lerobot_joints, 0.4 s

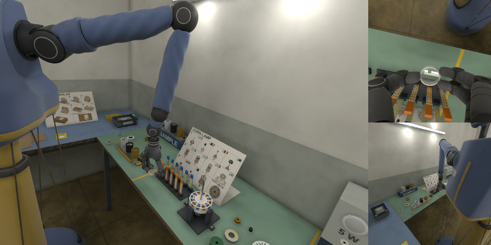R joints 15 111 -105 125 -1 -16 41, 32 -685 86, 0 -1 -100, 72 69 -1, 37, tips 0 -31 158, 15 29 160, -15 28 160. Torso joints 884. Base. Camera -833 -720 730, 93 -12 -36, -9 -99 10
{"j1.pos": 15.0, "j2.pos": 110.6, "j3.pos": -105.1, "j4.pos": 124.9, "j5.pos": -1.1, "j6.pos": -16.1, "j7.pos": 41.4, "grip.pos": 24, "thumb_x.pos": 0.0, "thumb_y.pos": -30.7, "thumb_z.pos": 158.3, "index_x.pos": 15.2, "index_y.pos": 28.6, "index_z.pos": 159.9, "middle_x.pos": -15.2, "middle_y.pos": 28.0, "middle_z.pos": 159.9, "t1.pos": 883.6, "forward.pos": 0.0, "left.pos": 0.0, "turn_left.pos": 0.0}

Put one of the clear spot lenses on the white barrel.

{"j1.pos": 16.0, "j2.pos": 111.4, "j3.pos": -92.8, "j4.pos": 131.2, "j5.pos": -14.2, "j6.pos": -20.4, "j7.pos": 40.7, "grip.pos": 14, "thumb_x.pos": 0.0, "thumb_y.pos": -25.8, "thumb_z.pos": 156.4, "index_x.pos": 15.2, "index_y.pos": 25.0, "index_z.pos": 158.7, "middle_x.pos": -15.2, "middle_y.pos": 24.3, "middle_z.pos": 158.7, "t1.pos": 883.9, "forward.pos": 0.0, "left.pos": 0.0, "turn_left.pos": 0.0}
